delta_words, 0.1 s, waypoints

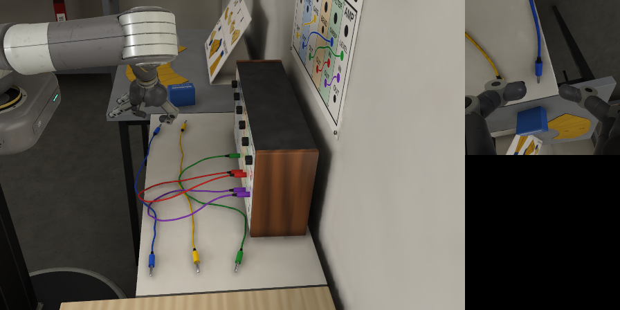R -231 767 1312, -2 92 39, -97 -11 21, 43, tips 0 -34 158, 30 125 157, 0 32 160, -30 122 160. Camera 835, 2 57 82, 100 -3 0

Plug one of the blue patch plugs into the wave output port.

R down 11 away 2 tipaway 0 close 11t500506500i500499500m500495500r500503497
